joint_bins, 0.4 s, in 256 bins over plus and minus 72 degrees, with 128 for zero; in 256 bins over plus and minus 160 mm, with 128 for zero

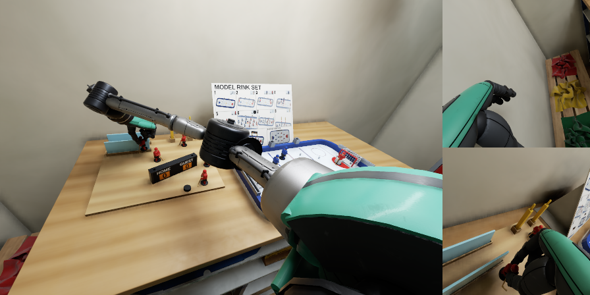R joints 86 22 -68 57 33 -104 111, 680 -259 86, 17 2 -98, 11 -99 0, 3, tips 15 33 124, 16 57 125, 7 44 69, -10 40 62, -21 40 56. L joints -36 61 87 126 90 -96 7, 314 463 233, 0 0 -100, -100 0 0, 96, tips 15 12 123, 21 -106 124, 4 -106 125, -13 -107 122, -28 -104 102. Torso joints 230. Base. Head -46 29. Camera 127 -65 439, 54 -63 -56, -71 -70 10

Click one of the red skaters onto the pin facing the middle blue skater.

128 152 135 156 132 113 128 0 128 128 128 128 128 128 128 128 125 128 129 125 127 129 126 128 128 128 128 128 128 128 255 128 128 128 128 128 128 128 128 128 128 128 128 128 128 128 128 128 128 128 128 128
